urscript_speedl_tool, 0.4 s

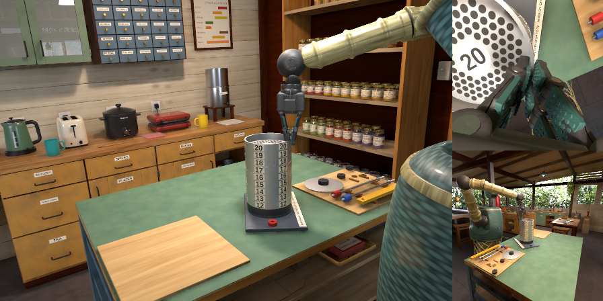R 190 265 1036, -2 100 0, 97 2 -24, 6. Camera 529, -2 27 96, 100 6 0

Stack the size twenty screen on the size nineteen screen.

speedl(in_tool([0.000, 0.001, -0.004, -0.01, 0.00, 0.00]), a=5)
rq_move(200)
